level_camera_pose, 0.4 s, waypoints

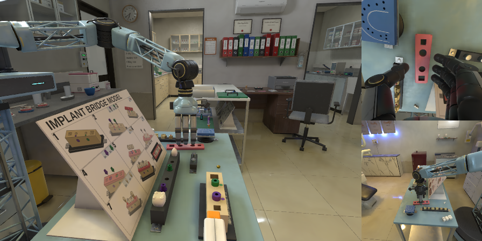R 18 309 780, 0 100 -2, -1 -2 -100, 58, tips 0 -44 176, 30 37 178, 0 37 178, -30 38 178. Camera 1224, 0 29 96, 100 1 0
R504577445500600498499498400058t500500500i500500500m500500500r500500500

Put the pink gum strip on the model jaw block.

R504579445500600498500498400055t500504500i500501500m500501500r500501500
